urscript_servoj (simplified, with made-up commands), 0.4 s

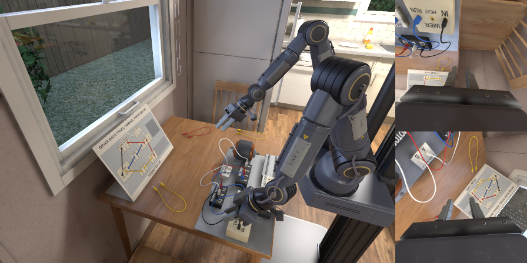R joints -34 40 -16 109 4 -2 51, 536 12 252, 56 35 -75, 39 69 61, 41. L joints 12 25 -39 127 -71 -29 30, 395 413 176, 60 0 -80, 0 100 0, 22. Torso joints 574. Base. Camera 328 902 837, 28 -78 -56, -94 -35 2
right: servoj([-0.5979, 0.7017, -0.2720, 1.9104, 0.0614, -0.0367, 0.8926])
right: rq_move(161)
left: servoj([0.2138, 0.4383, -0.6880, 2.2206, -1.2460, -0.5133, 0.5228])
left: rq_move(205)
set_torso([0.574])
set_base([0.000, 0.000, 0.0000])

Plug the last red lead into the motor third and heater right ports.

right: servoj([-0.1156, 0.7614, 0.0618, 1.7899, 0.1203, -0.0257, 0.9803])
set_base([0.000, 0.000, -0.0002])
